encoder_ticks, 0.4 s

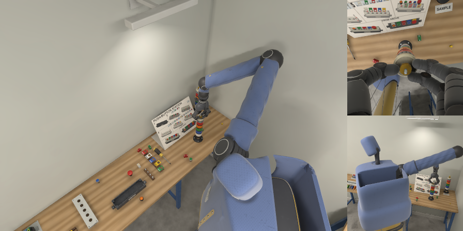R joints 41 122 -76 120 -53 7 -128, 244 -800 1092, 0 0 -100, -76 -65 0, 21, tips 0 -23 158, 15 23 160, -15 16 159. Torso joints 889. Base. Camera 220 346 2386, 14 -65 -75, -98 -19 -1
2515,3441,1182,3409,1450,2122,596,21,0,-23,158,15,23,160,-15,16,159,889,0,0,2048

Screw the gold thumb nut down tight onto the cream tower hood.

2524,3435,1173,3406,1449,2116,615,12,0,-16,155,15,18,157,-15,10,157,890,0,0,2048
